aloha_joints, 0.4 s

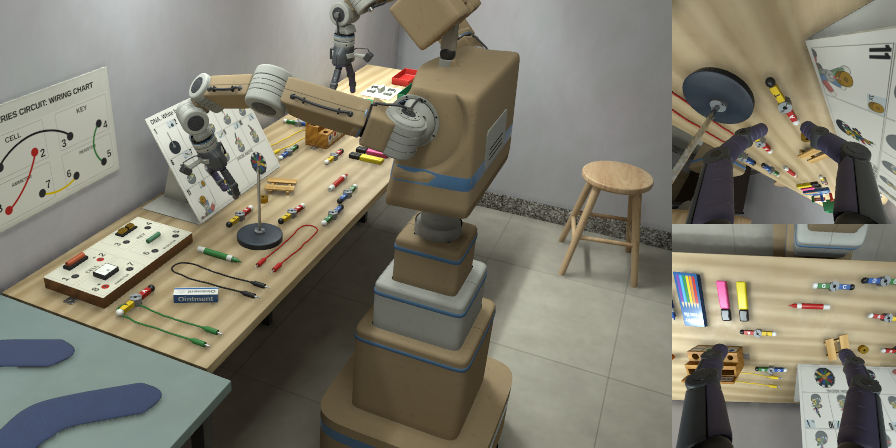R joints 141 15 -116 100 -70 44 82, 376 -162 245, 0 0 -100, 0 100 0, 126, tips 0 -74 146, 0 74 147. L joints 111 19 -138 53 -57 60 -74, 491 264 95, -17 -34 -93, 90 -43 -1, 38, tips 0 27 146, 0 -27 146. Torso joints 420. Base. Camera -435 1622 910, 36 -79 -49, -90 -43 3
[1.934, 0.331, -2.412, 0.933, -0.994, 1.043, -1.286, 0.30, 0.000, 0.027, 0.146, 0.000, -0.027, 0.146, 2.467, 0.260, -2.028, 1.743, -1.229, 0.766, 1.425, 1.00, 0.000, -0.074, 0.146, 0.000, 0.074, 0.147, 0.420, 0.000, 0.000, 0.000]

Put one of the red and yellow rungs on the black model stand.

[1.909, 0.343, -2.392, 0.941, -0.981, 1.006, -1.278, 0.30, 0.000, 0.028, 0.146, 0.000, -0.027, 0.146, 2.466, 0.259, -2.029, 1.742, -1.229, 0.766, 1.425, 1.00, 0.000, -0.074, 0.146, 0.000, 0.074, 0.147, 0.420, 0.000, 0.000, 0.000]
